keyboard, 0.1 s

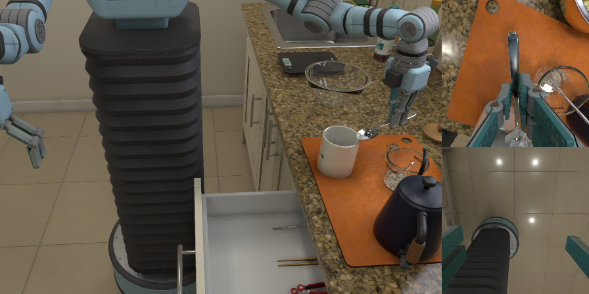R -393 471 557, 0 100 0, -100 0 -7, 120. L 425 539 809, 7 100 0, 43 -3 -90, 9. Camera 829, 0 61 79, 100 -1 0

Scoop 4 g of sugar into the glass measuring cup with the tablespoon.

L> d6 f1 w2 q3 x9
